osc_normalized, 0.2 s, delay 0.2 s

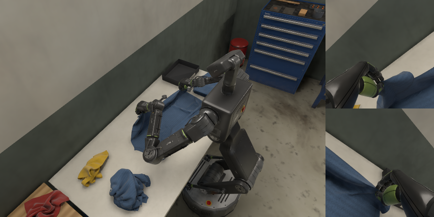R 480 -249 74, 33 -2 -94, 94 -8 33, 1, tips 16 42 123, 21 58 125, 4 58 125, -13 53 122, -28 55 109. L 502 186 181, 26 0 -97, -97 0 -26, 0, tips 15 -43 122, 21 -58 124, 4 -58 124, -12 -55 122, -28 -57 109. Base. Camera -274 885 1294, 45 -52 -73, -80 -60 -6

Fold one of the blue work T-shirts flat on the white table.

[0.000, 0.000, 0.000, 0.000, 0.000, 0.000, 1.00, 0.000, 0.000, 0.000, 0.000, 0.000, 0.000, 0.000, 0.000, 0.000, 0.000, 0.000, 0.000, 0.000, 0.000, 0.000, 0.007, -0.007, -0.001, 0.000, 0.000, 0.000, 1.00, 0.000, 0.000, 0.000, 0.000, 0.000, 0.000, 0.000, 0.000, 0.000, 0.000, 0.000, 0.000, 0.000, 0.000, 0.000, 0.000, 0.000, 0.000]
